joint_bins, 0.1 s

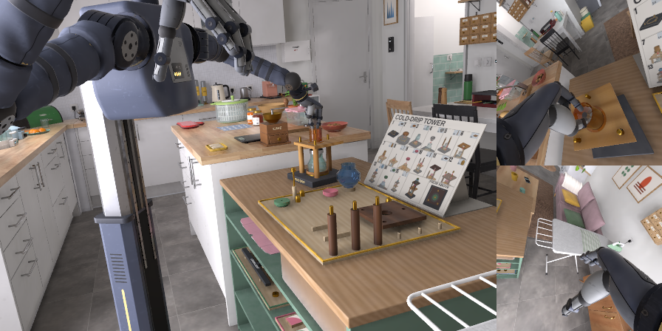R joints -18 69 60 116 81 -98 8, 374 -500 499, 0 0 -100, 100 0 0, 96, tips 15 -12 123, 21 106 124, 4 106 125, -13 107 122, -28 104 102. L joints 84 96 -112 92 48 -43 75, 397 674 228, 0 1 -100, -60 -80 -1, 7, tips 15 -30 124, 16 -59 126, 6 -46 63, -10 -43 56, -22 -42 51. Torso joints 875. Base. Camera 564 -992 496, -27 93 -24, 96 25 -9

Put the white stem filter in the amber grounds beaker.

128 128 128 128 128 128 128 255 128 128 128 128 128 128 128 128 128 128 128 128 128 128 128 129 129 130 129 129 126 126 22 128 128 128 128 128 128 128 128 128 128 128 128 128 128 128 128 128 128 128
